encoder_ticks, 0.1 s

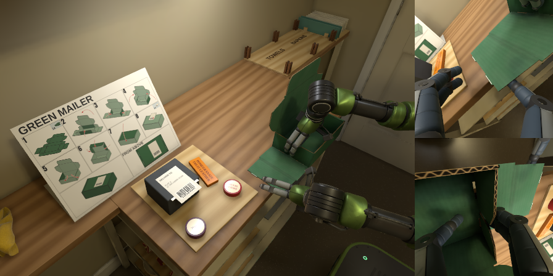R joints -36 27 75 -21 -107 -54, 558 106 35, 16 33 -93, 2 94 34, 37, tips 0 -46 145, 12 8 147, -12 9 147. L joints 25 -10 107 39 -91 -1, 516 270 19, 83 -16 -53, -50 -64 -58, 76, tips 0 47 146, 12 -46 146, -12 -46 146. Torso joints 662. Base. Camera 317 808 720, 49 -54 -68, -74 -68 1
1642,2352,2896,1805,831,1435,37,0,-46,145,12,8,147,-12,9,147,2328,1930,3261,2487,1011,2034,76,0,47,146,12,-46,146,-12,-46,146,662,0,0,2048

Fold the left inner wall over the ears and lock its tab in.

1648,2344,2890,1824,854,1438,43,0,-51,146,12,8,147,-12,8,147,2342,1955,3279,2547,964,2136,76,0,47,146,12,-46,146,-12,-46,146,662,0,0,2048
